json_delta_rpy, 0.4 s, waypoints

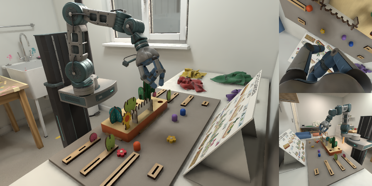R 599 -93 224, 48 -19 -86, 38 92 1, 15, tips 0 -16 157, -23 0 96, 0 18 158, 16 0 125. Base. Camera 899 -719 477, -49 78 -39, 86 51 -6

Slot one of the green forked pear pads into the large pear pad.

{"arm": {"position": {"x": -0.1, "y": 0.1, "z": 0.1}, "thumb": {"thumb_x": 0.0, "thumb_y": -0.3, "thumb_z": 0.5}, "index": {"index_x": -0.7, "index_y": 0.0, "index_z": 2.9}, "middle": {"middle_x": 0.0, "middle_y": 0.1, "middle_z": 0.0}, "ring": {"ring_x": 3.4, "ring_y": 0.0, "ring_z": -4.5}}, "base": {"forward": 57.9, "left": -4.0, "turn_left": -8.2}}
